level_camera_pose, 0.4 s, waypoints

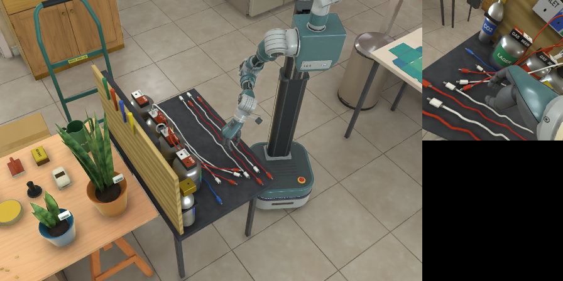R 115 1511 1219, 8 99 -10, -80 0 -60, 21, tips 15 29 124, 24 65 126, 6 65 126, -10 40 66, -21 39 60. Base. Camera 2334, 1 77 64, 100 -1 0
R529878555508599490420500440021t500500500i500500500m500500500r500500500l500500500 B500500500

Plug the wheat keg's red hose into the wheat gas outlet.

R536890546513599499453505412021m500500499l500500501
